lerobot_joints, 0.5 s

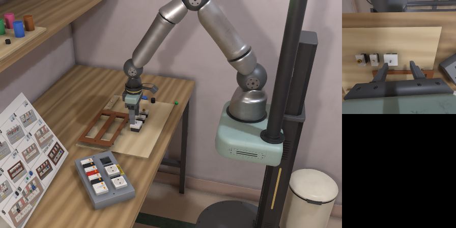R joints -9 32 2 116 -2 32 9, 490 90 91, 0 0 -100, -7 100 0, 60. Torso joints 529. Base. Camera 23 1431 996, 19 -83 -53, -97 -24 2
{"j1.pos": -9.4, "j2.pos": 32.4, "j3.pos": 2.2, "j4.pos": 115.5, "j5.pos": -1.9, "j6.pos": 31.9, "j7.pos": 8.9, "grip.pos": 54, "t1.pos": 528.8, "forward.pos": 0.0, "left.pos": 0.0, "turn_left.pos": 0.0}

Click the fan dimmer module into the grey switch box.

{"j1.pos": -7.1, "j2.pos": 34.0, "j3.pos": 0.9, "j4.pos": 115.3, "j5.pos": -1.1, "j6.pos": 30.9, "j7.pos": 9.1, "grip.pos": 54, "t1.pos": 528.8, "forward.pos": 0.0, "left.pos": 0.0, "turn_left.pos": 0.0}
